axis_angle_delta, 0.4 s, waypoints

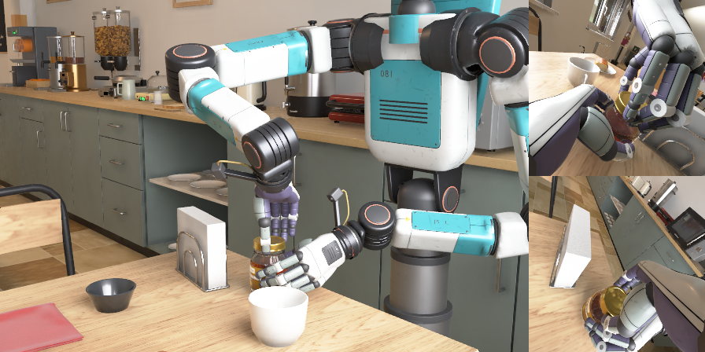R 349 -79 98, 0 0 -100, -71 -71 0, 54, tips 14 13 123, 21 82 123, 4 83 123, -13 74 119, -28 75 108. L 348 -75 45, 53 -74 -42, -81 -59 1, 62, tips 15 -7 123, 21 -84 123, 4 -85 123, -12 -83 119, -28 -79 106. Camera 1060 774 437, -62 -76 -19, -77 64 0

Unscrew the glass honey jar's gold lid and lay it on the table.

right position: 0.0 0.0 0.0; rotation: -0.37 0.04 -0.93 0.2; gripper: 6.0; thumb: 0.0 -0.5 0.0; index: 0.0 0.4 0.0; middle: 0.0 0.4 0.0; ring: 0.0 0.6 0.0; little: 0.0 0.6 -0.1
left position: 0.0 0.0 0.0; rotation: 0.62 -0.77 -0.12 0.3; gripper: 4.6; thumb: -0.3 -2.9 -0.7; index: 0.0 2.2 -0.2; middle: 0.0 0.8 -0.1; ring: 0.0 0.7 -0.1
